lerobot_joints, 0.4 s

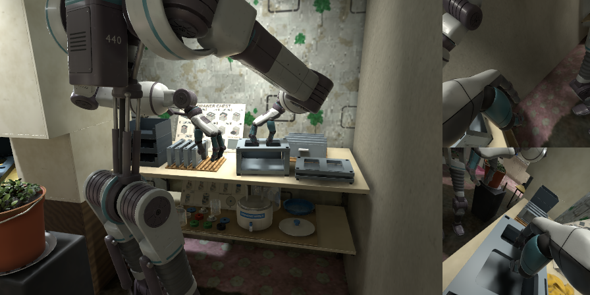R joints 67 15 -69 57 97 -82 -87, 701 34 883, -1 0 -100, -52 85 0, 26, tips 21 36 153, 30 82 154, 6 83 155. L joints 38 57 -64 131 64 -53 -20, 363 79 898, 0 -1 -100, -13 99 -1, 27, tips 21 -34 153, 30 -81 154, 6 -82 154. Torso joints 570. Base. Camera -501 -692 1253, 75 61 -27, 63 -78 -3
{"right_j1.pos": 67.5, "right_j2.pos": 14.8, "right_j3.pos": -69.4, "right_j4.pos": 57.0, "right_j5.pos": 97.3, "right_j6.pos": -81.8, "right_j7.pos": -87.4, "right_grip.pos": 22, "right_thumb_x.pos": 20.7, "right_thumb_y.pos": 36.0, "right_thumb_z.pos": 152.7, "right_index_x.pos": 29.9, "right_index_y.pos": 82.3, "right_index_z.pos": 154.3, "right_middle_x.pos": 5.9, "right_middle_y.pos": 82.9, "right_middle_z.pos": 154.6, "left_j1.pos": 38.3, "left_j2.pos": 56.8, "left_j3.pos": -64.0, "left_j4.pos": 130.5, "left_j5.pos": 63.8, "left_j6.pos": -53.4, "left_j7.pos": -19.9, "left_grip.pos": 22, "left_thumb_x.pos": 21.1, "left_thumb_y.pos": -34.4, "left_thumb_z.pos": 153.0, "left_index_x.pos": 29.7, "left_index_y.pos": -81.3, "left_index_z.pos": 154.0, "left_middle_x.pos": 6.1, "left_middle_y.pos": -81.8, "left_middle_z.pos": 154.5, "t1.pos": 569.7, "forward.pos": 0.0, "left.pos": 0.0, "turn_left.pos": 0.0}

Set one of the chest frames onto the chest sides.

{"right_j1.pos": 67.2, "right_j2.pos": 14.4, "right_j3.pos": -69.4, "right_j4.pos": 56.2, "right_j5.pos": 97.2, "right_j6.pos": -81.7, "right_j7.pos": -88.1, "right_grip.pos": 10, "right_thumb_x.pos": 22.4, "right_thumb_y.pos": 58.9, "right_thumb_z.pos": 145.7, "right_index_x.pos": 29.7, "right_index_y.pos": 67.5, "right_index_z.pos": 149.6, "right_middle_x.pos": 6.6, "right_middle_y.pos": 73.4, "right_middle_z.pos": 151.4, "left_j1.pos": 38.3, "left_j2.pos": 56.7, "left_j3.pos": -64.0, "left_j4.pos": 130.4, "left_j5.pos": 63.9, "left_j6.pos": -53.4, "left_j7.pos": -20.0, "left_grip.pos": 23, "left_thumb_x.pos": 21.3, "left_thumb_y.pos": -34.2, "left_thumb_z.pos": 153.0, "left_index_x.pos": 29.7, "left_index_y.pos": -82.0, "left_index_z.pos": 154.1, "left_middle_x.pos": 6.2, "left_middle_y.pos": -82.1, "left_middle_z.pos": 154.4, "t1.pos": 569.6, "forward.pos": 0.2, "left.pos": 0.0, "turn_left.pos": 0.0}
